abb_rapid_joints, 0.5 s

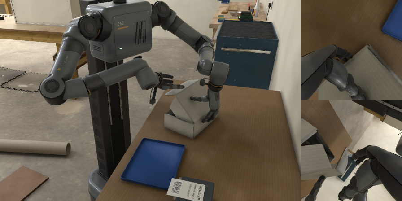R joints 17 52 -45 138 95 -49 -141, 341 64 224, 39 87 -29, -91 33 -26, 88, tips 17 -5 124, 28 99 125, 6 99 124, -17 99 121. L joints 37 42 -51 104 66 -99 61, 444 119 114, -75 -4 -66, -66 -4 75, 96, tips 17 13 121, 29 -106 123, 6 -107 125, -18 -107 121. Torso joints 729. Base. Camera 1067 -804 741, -63 62 -47, 70 71 -2
T_ROB_R: MoveAbsJ [17.3,51.9,-44.8,137.6,95.0,-49.1,-141.4], vmax, fine, tool0;
T_ROB_R: g_MoveTo 88.1;
T_ROB_R: Set_thumb [17.0,-5.2,123.8];
T_ROB_R: Set_index [28.4,99.4,124.8];
T_ROB_R: Set_middle [5.6,99.3,124.4];
T_ROB_R: Set_ring [-17.3,99.0,120.9];
T_ROB_L: MoveAbsJ [37.3,42.3,-50.7,104.5,65.6,-99.0,61.2], vmax, fine, tool0;
T_ROB_L: g_MoveTo 96.0;
T_ROB_L: Set_thumb [17.1,13.2,121.4];
T_ROB_L: Set_index [29.1,-105.9,123.2];
T_ROB_L: Set_middle [5.6,-107.4,124.9];
T_ROB_L: Set_ring [-18.0,-107.1,121.1];
Set_torso [728.7];
Set_base [0.0,0.0,0.0];

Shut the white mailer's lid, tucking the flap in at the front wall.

T_ROB_R: MoveAbsJ [17.3,48.8,-51.3,133.6,87.4,-47.6,-145.1], vmax, fine, tool0;
T_ROB_R: g_MoveTo 88.0;
T_ROB_R: Set_thumb [16.9,-5.7,124.4];
T_ROB_R: Set_index [28.3,99.3,124.9];
T_ROB_R: Set_middle [5.6,99.5,124.4];
T_ROB_R: Set_ring [-17.4,99.1,120.9];
T_ROB_L: MoveAbsJ [35.8,43.6,-50.8,107.6,63.2,-97.6,62.4], vmax, fine, tool0;
T_ROB_L: Set_thumb [17.1,12.6,121.9];
T_ROB_L: Set_index [29.3,-105.8,123.2];
T_ROB_L: Set_middle [5.6,-107.3,124.0];
T_ROB_L: Set_ring [-18.3,-106.5,121.0];
Set_base [0.1,0.0,0.0];
